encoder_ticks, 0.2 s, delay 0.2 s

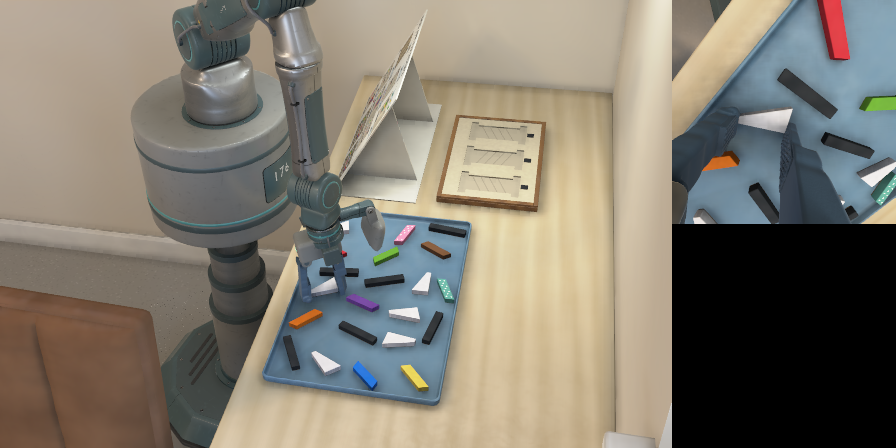R joints 36 50 125 67 7 -50, 385 -219 802, 9 8 -99, 79 60 12, 54. Torso joints 263. Base. Camera 958 -1368 1992, -35 70 -63, 91 41 -5
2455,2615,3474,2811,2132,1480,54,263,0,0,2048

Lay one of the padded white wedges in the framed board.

2453,2582,3488,2685,2142,1608,50,263,0,0,2048
